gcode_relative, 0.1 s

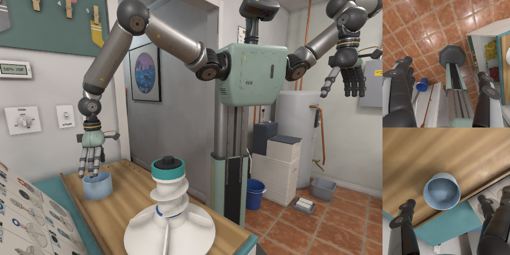R 108 -709 137, 0 1 -100, 100 -9 0, 126, tips 0 -74 145, 23 103 129, 0 72 147, -23 102 129. L 381 151 412, 0 0 -100, 0 -100 0, 126, tips 0 76 145, 23 -74 147, 0 -74 147, -23 -74 147. Base. Camera 856 -541 425, -94 28 -20, 28 96 -1

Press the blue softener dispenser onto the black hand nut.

T1 G91 G1 X-2.2 Y-1.6 Z-8.1
T2 G91 G1 X-0.4 Y-0.2 Z0.1
